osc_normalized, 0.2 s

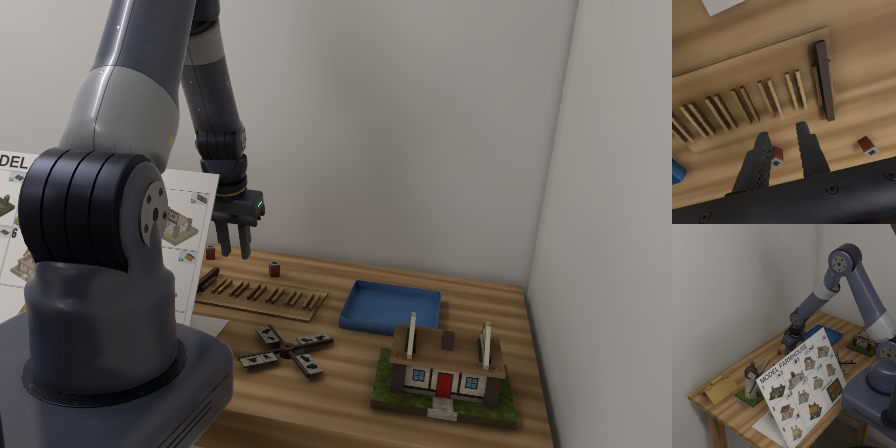R 515 88 905, 27 1 -96, -7 100 -1, 28. Base. Camera -396 -392 1305, 90 29 -32, 32 -94 6

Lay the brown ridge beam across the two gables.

[0.000, 0.226, -0.073, -0.001, -0.021, -0.001, 0.50, 0.000, 0.000, 0.000]
